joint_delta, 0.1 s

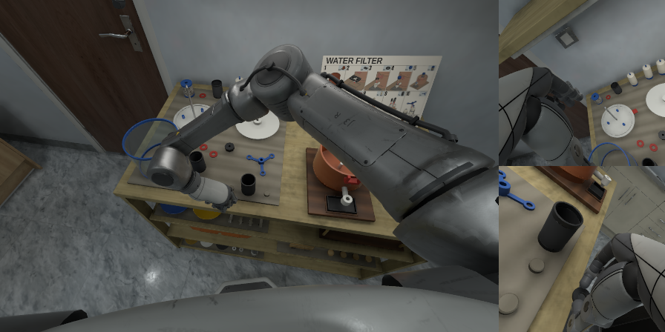R joints 89 1 -112 72 -76 88 10, 422 56 34, 0 0 -100, -26 -97 0, 9, tips 17 33 122, 18 68 124, 7 47 71, -11 45 63. L joints 103 64 -58 124 86 -96 82, 569 135 554, 0 0 -100, -100 0 0, 104, tips 9 10 133, 25 -112 135, 6 -113 135, -11 -113 131. Torso joints 782. Base. Head -6 55. Camera 128 -5 669, 56 -6 -83, -10 -100 0

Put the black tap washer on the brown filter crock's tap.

R500503500504500499501491t500505499i501495498m500500499r500501498 E500500
